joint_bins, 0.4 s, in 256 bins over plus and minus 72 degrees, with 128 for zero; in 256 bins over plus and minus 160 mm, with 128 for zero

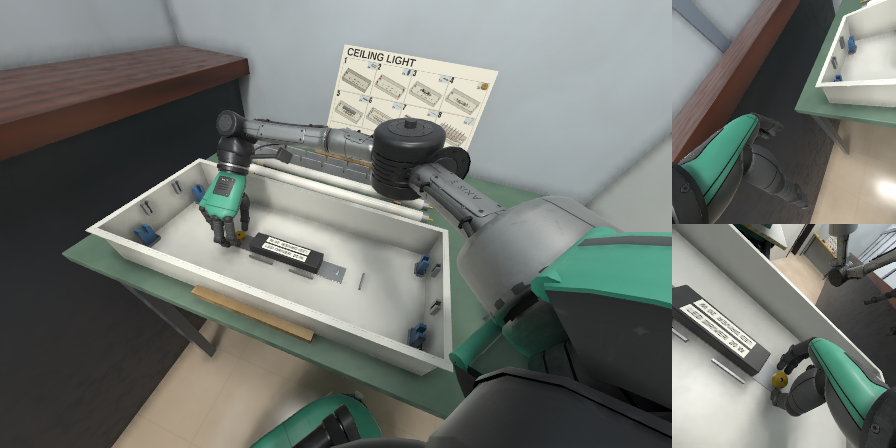R joints 96 21 -96 57 128 -89 -102, 536 -65 26, -1 1 -100, -72 70 1, 31, tips 15 24 124, 24 70 125, 6 71 126, -10 40 66, -22 39 59. L joints 30 45 3 132 45 -104 27, 461 285 141, 0 0 -100, -100 0 0, 96, tips 15 12 123, 21 -106 124, 4 -106 125, -13 -107 122, -28 -104 102. Torso joints 199. Base. Head -32 37. Camera 152 -46 427, 56 -42 -72, -52 -85 9

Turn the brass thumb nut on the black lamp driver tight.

127 106 127 101 114 98 80 82 128 128 128 128 128 128 128 128 128 128 128 128 128 128 128 129 128 127 128 128 128 128 255 128 128 128 128 128 128 128 128 128 128 128 128 128 128 128 128 128 128 128 128 128
